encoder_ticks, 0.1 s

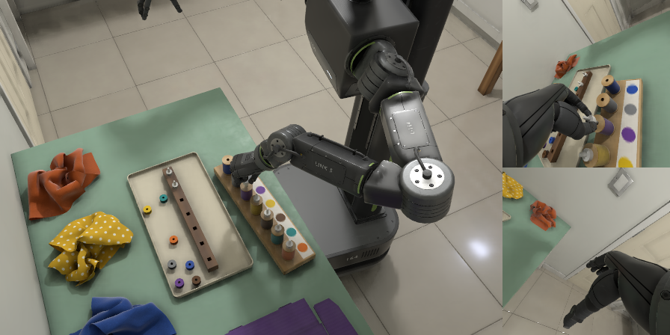R joints -18 127 22 120 90 -47 54, 494 -281 248, 0 0 -100, 100 0 0, 81, tips 13 -10 103, 18 89 104, 3 90 105, -11 90 102, -24 88 86. L joints 111 82 -122 138 62 -48 36, 402 230 100, 0 0 -100, -87 50 0, 4, tips 13 -27 104, 13 -50 105, 5 -38 53, -8 -36 47, -18 -35 43. Torso joints 611. Base. Camera 594 910 1065, -18 -58 -79, -96 29 0
1839,3494,2296,3408,3076,1518,2664,81,13,-10,103,18,89,104,3,90,105,-11,90,102,-24,88,86,3306,2979,661,3619,2756,1500,2456,4,13,-27,104,13,-50,105,5,-38,53,-8,-36,47,-18,-35,43,611,0,0,2048

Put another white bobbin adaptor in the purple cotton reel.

1838,3494,2296,3408,3076,1518,2664,81,13,-10,103,18,89,104,3,90,105,-11,90,102,-24,88,86,3294,2975,656,3618,2736,1509,2467,0,14,-41,99,15,-37,100,5,-37,53,-8,-36,47,-18,-35,43,611,0,0,2048
